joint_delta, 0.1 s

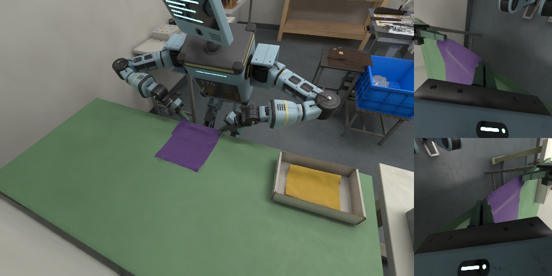R joints 110 62 -97 141 83 -39 -105, 335 -90 13, 0 71 -71, -1 71 71, 3. L joints 103 69 -89 140 93 -43 -118, 339 126 14, -1 -70 -71, 0 71 -70, 2. Torso joints 332. Base. Camera 1030 388 751, -60 -31 -73, -41 91 -5

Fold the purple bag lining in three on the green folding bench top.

R500503499499503497497502 L500502500499501498499503
